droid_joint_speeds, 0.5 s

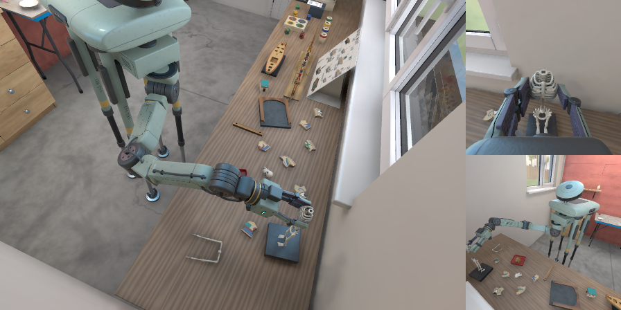R joints 57 86 -61 81 94 -51 -13, 956 -85 1034, 79 48 -37, 53 -85 2, 50. Torso joints 546. Base. Camera 955 -462 1682, -34 48 -81, 73 68 10

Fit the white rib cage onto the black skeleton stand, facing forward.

[0.03, -0.03, -0.09, 0.03, -0.01, 0.02, 0.00, 0.61, -0.001, 0.000, 0.000, 0.000]
